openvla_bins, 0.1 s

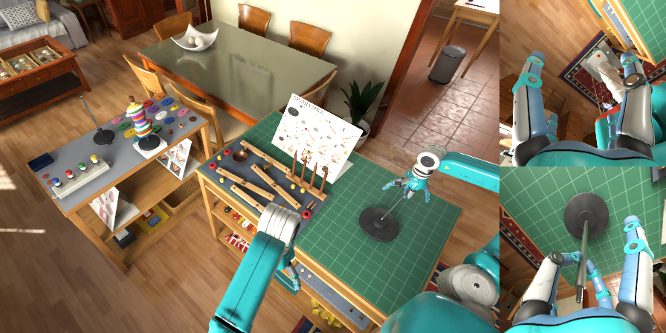R 595 105 1066, 2 65 76, 39 -70 59, 5, tips 0 -9 122, 76 0 122, 0 10 122, -76 0 122. L 63 253 712, 2 65 76, 68 -57 47, 126, tips 0 73 123, 73 0 123, 0 -73 123, -73 0 123. Base. Camera 1133, -2 -65 -76

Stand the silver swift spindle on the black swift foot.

128 128 129 128 128 128 0 128 128 128 128 128 128 128 128 128 128 128 128 128 128 128 128 128 128 255 128 128 128 128 128 128 128 128 128 128 128 128 128 128 128
